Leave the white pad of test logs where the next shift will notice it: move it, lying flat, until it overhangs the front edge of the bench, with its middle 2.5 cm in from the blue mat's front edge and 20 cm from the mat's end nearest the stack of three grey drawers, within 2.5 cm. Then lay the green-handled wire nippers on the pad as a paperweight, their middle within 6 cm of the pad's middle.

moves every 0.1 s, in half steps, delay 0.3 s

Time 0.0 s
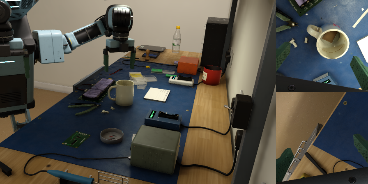C523 R399579456500600499587500549110e326538435 L487587521499600500588500548110e471549595

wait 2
L503500501
L506500504
L512502508497502499500e498504507
L517502511e497506510
L520500514497502499500e497508510
L524502517497504499500e498510511
L527502520497506499500e497510514
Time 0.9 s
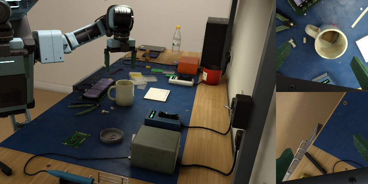C523 R399579456500600499587500549110e326538435 L488587522500600499588501548110e471550596

L530504523497506499500e497512514
L531508525497506499500e498516516
L533510526497506499500e498518516
L536510527497508499500
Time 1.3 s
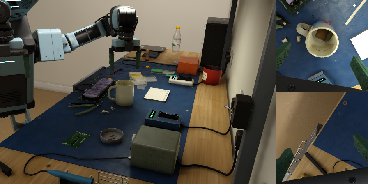C523 R399579456500600499587500549110e326538435 L493588526500600497589501545110e470552599

L535514529497508499500
L535516529497510499500e498522516
L537518529497512499500e502530512
L537522529497512499500e502530510
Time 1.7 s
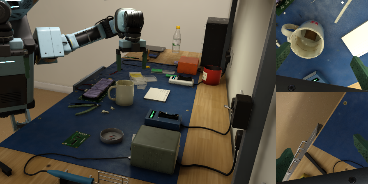C523 R399579456500600499587500549110e326538435 L501590532501600495592501540110e470556602

L534526528500512500500e501528508
L532526526500514500500e504530505
L531526525500516500500e502528506
L531528520500518500500e504526500
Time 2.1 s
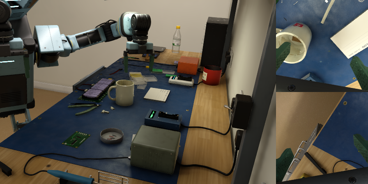C523 R399579456500600499587500549110e326538435 L509594538501600492595502532110e469562605

L531530518502518499500e506528498
L527528515502518499500e507526495
L525528514502518499500e505522496
L524526512502518499500e508522493
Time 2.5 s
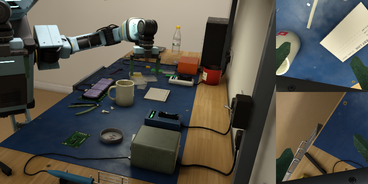C523 R399579456500600499587500549110e326538435 L516600544499600491598502520110e470568606

L523524508502520499500e509520490
L522522507502520499500e509516490
L520522507504518499500e507514491
L519518505504518499500e507512491
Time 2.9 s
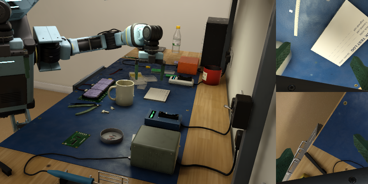C523 R399579456500600499587500549110e326538435 L522606547499600493600502506110e472573605

L517516506504516499500e507508491
L517512504504516499500e506506493
L514510503503514497500e506506493
L513508501504512499500e506506493
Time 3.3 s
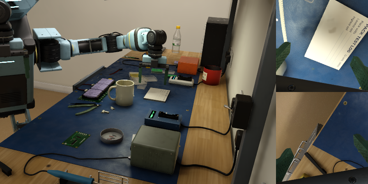C523 R399579456500600499587500549110e326538435 L526610548498600494600501493110e473576602

L511508502504512499500e505504492
L510506503504510499500e505502496
L508504503502508499500e503502497
L507502502502506499500e503502497
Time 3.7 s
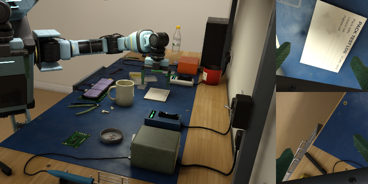C523 R399579456500600499587500549110e326538435 L530613549499600497598500480110e475578600

L504502500502504499500e503500497
Le502500499
hold
hold
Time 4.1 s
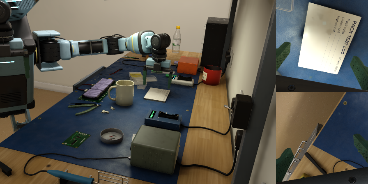C523 R399579456500600499587500549110e326538435 L532614550500600499596500474110e475578599

hold
L507516497500502500500
L512534498
L508540499
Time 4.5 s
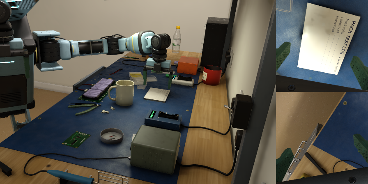C523 R399579456500600499587500549110e326538435 L532614550500600500596500473110e475578599

L504538499
L500530500
L500522500
L500516500
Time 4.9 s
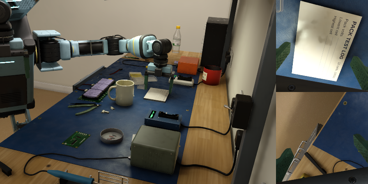C523 R399579456500600499587500549110e326538435 L533621549500600500596500472110e475578598

L500510500
L500504500
hold
L500500500500500500485
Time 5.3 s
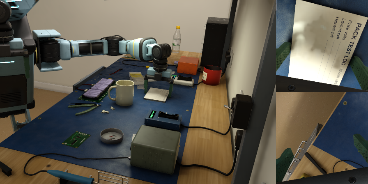C523 R399579456500600499587500549110e326538435 L533626549500600500596500472110e475579599

hold
hold
hold
L500498500
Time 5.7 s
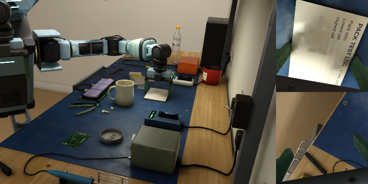C523 R399579456500600499587500549110e326538435 L533626549500600500596500472104e475579599

L500488500
L500474500
L500452500
L500438500
L498456501
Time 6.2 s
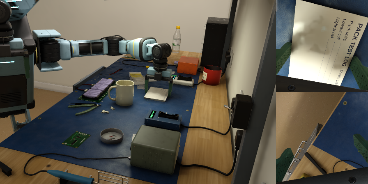C523 R399579456500600499587500549110e326538435 L533624550500600500596500472104e475579599

L498484501
L500498500
hold
R497500497 L499496498
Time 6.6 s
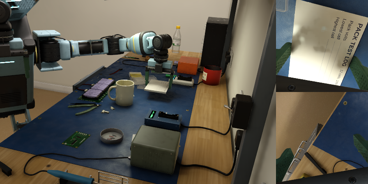C523 R399579456500600499587500549110e326538435 L533615550500600500596500472104e476578598

R487500488 L497472486
R476500477 L495444470
R466500466 L489428449
R461500459 L485426433
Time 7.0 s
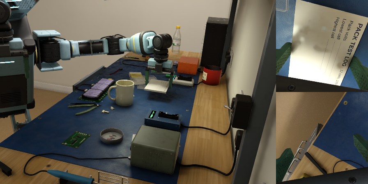C523 R399579456500600499587500549110e326538435 L533614549500600500596500472104e476578597

R461500459e475506486 L479438418e519476439
R465502464e462502485 L476456409e513468439
R470500473 L472464399e515468432
R477498479 L469480396499500498500e509476439
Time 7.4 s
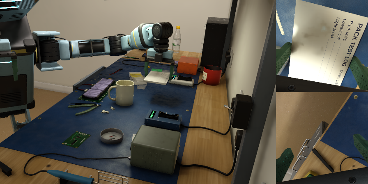C523 R391579448500600499587500549110e318540431 L531599537500600500596500472104e480576588

R489502487 L464496402
L457500405
L445506412
L429506422
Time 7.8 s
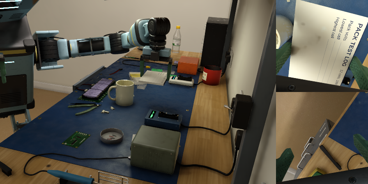C523 R385579442500600499587500549110e311541428 L524593515500600500596500472104e483570574

L416504438
L407506454500498500500
L402506469e499496498
L398508479
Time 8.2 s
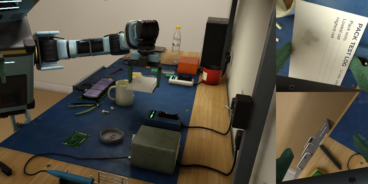C523 R385579442500600499587500549110e311541428 L511594496500600500596500472104e484568563

L395508489
L393510496
L394508498
L396510497
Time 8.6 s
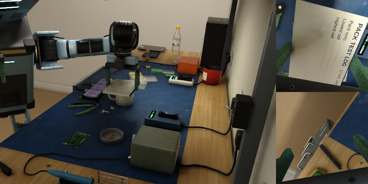C523 R385579442500600499587500549110e311540428 L489596490501600500596499473104e484568562

L395516495e499494481
L396520491e499494470
L399524488498500501500e497496458
L400532485e493496449
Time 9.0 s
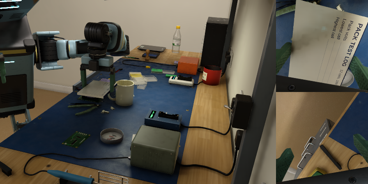C523 R385579442500600499587500549110e311540428 L465598489501600500596499473104e484569559

L403538482e493500443
L405542477e489502433
R500498500 L411550470e485504427
L418558470e481514424
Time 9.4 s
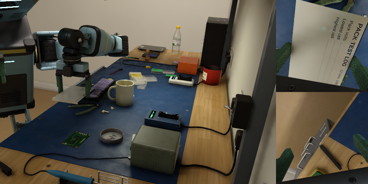C523 R385579442500600499587500549110e311540428 L443605486501600500596499473104e483568550

L429556472e478514431
L441554475
L459544484
L477534492
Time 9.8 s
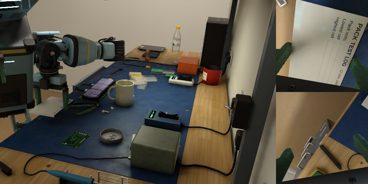C523 R385579442500600499587500549110e311540428 L424616480500600500596500473104e480569534

L493522498
L500514500500500500510
hold
hold
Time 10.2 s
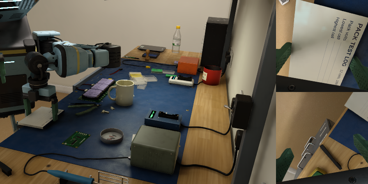C523 R385579442500600499587500549110e311540428 L416625476500600500596500473104e476573524

hold
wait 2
L500488500
L502472499500500500492
L508454503500502500500
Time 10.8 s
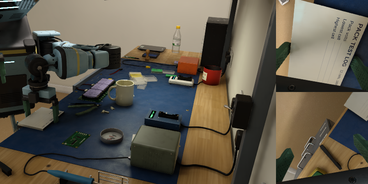C523 R385579442500600499587500549110e311540428 L416627476500600500596500473110e476574524

L520446512500504500472
L547458527500510500500
L573480538500514500465
L586496544501516502500e533510597
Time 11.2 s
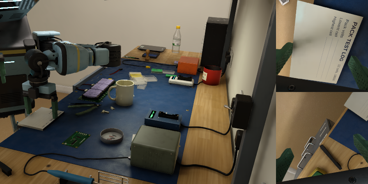C523 R385579442500600499587500549110e311541428 L417621477500600500596500473102e477571525

L588502545502518499470e525508599
L586504546502518499500
L584508545500518500500
L580518542500516500500
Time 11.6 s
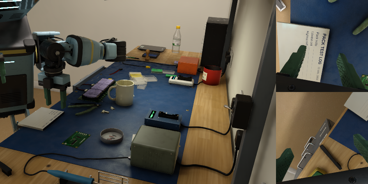C523 R385579442500600499587500549110e311541428 L431615484500600500593500464053e482571541

L570526537502512499500
L553528527501508497500
L534524517
L518514508
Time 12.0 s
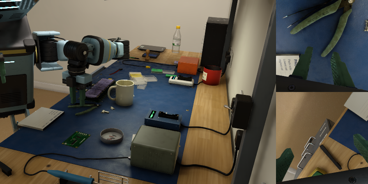C523 R385579442500600499587500549110e311540428 L447617493499600500588500453034e485574562

hold
L500500500
hold
L500502500
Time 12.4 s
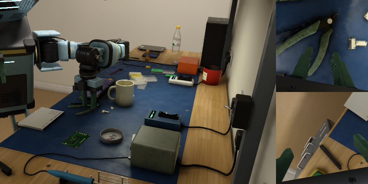C523 R385579443500600499587500549110e311540428 L458622499500600500586500448034e484577570

L499508498500502500500
L499514498
L500516500500502500500
L500516500
L500510500
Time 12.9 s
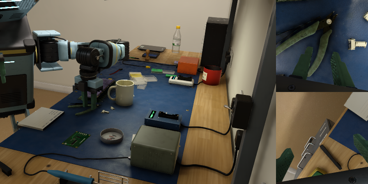C523 R385579442500600499587500549110e311540428 L458623499500600500585500448034e484577570

hold
hold
L500500500500500500466
hold
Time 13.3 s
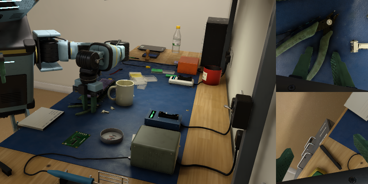C523 R385579442500600499587500549110e311540428 L458626498500600500585500447034e484578570

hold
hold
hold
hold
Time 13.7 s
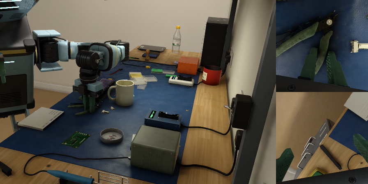C523 R385579442500600499587500549110e311540428 L458626498500600500585500447019e484578570

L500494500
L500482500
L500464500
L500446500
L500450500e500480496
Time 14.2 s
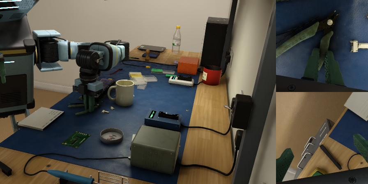C523 R385579442500600499587500549110e311540428 L458625499500600500585500447012e484578570

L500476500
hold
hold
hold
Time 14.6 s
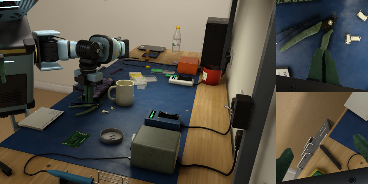C523 R385579443500600499587500549110e311540428 L458615498500600500585499447000e484575570

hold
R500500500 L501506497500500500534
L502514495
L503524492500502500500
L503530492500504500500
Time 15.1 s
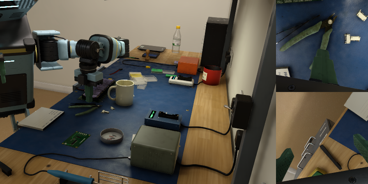C523 R385579442500600499587500549110e311540428 L458616498500600500585500447000e484575569

L500532496
L501530497
L500526500
L501520502
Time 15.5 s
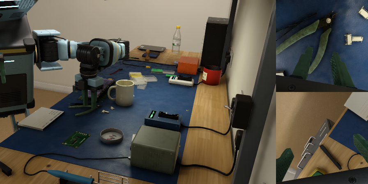C523 R385579442500600499587500549110e311540428 L458620497500600500584500446034e484576569

hold
L500502500
hold
L500500500500500500466
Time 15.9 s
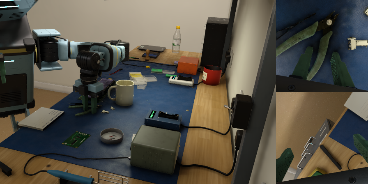C523 R385579442500600499587500549110e311540428 L458626497500600500584500446034e484578569

hold
hold
hold
hold
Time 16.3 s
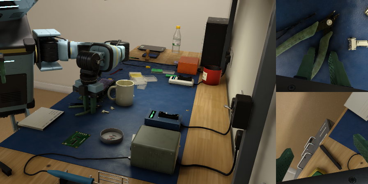C523 R385579442500600499587500549110e311540428 L458626497500600500584500446019e484578569

hold
L500496500
L500486500
L500466500
L499444498
L500448500
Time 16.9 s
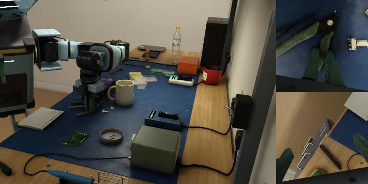C523 R385579442500600499587500549110e311540428 L458626497500600500584500446012e484578569

L500474500
L500494500
L500500500
hold
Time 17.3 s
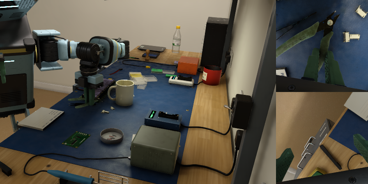C523 R385579442500600499587500549110e311540428 L458617497500600500584500446012e484575568

L486500492500494500500
L464500478500480500500e503488464
L449500468500470500500e500486449
L444498466498468501500
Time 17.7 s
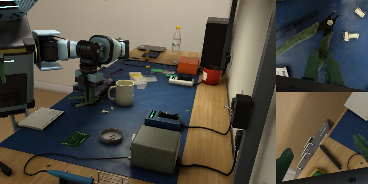C523 R385579442500600499587500549110e311540428 L458616497500600500584500446012e484575568

L447498467498466501500
L450500470500466500500
L450498470501466502500
L450498470499466503500
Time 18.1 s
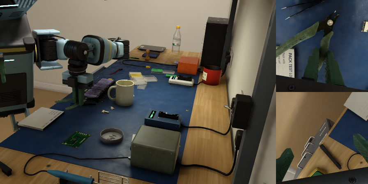C523 R385579442500600499587500549110e311539428 L447616490500600500594500466012e485573558

L450498470498466501500
L447500469500464500500e486486441
L447508467500466500500
L447518467498470501500
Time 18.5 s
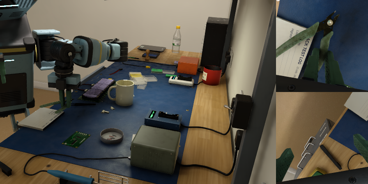C523 R385579442500600499587500549110e311540428 L438616484500600500599500489012e483572545

L458526473498478501500
L476534488
L492530495
L497522499
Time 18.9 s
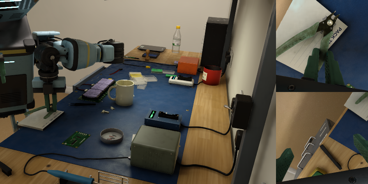C523 R385579442500600499587500549110e311540428 L425618476500600500599500516012e479571532

L500512500500500500522
hold
hold
hold
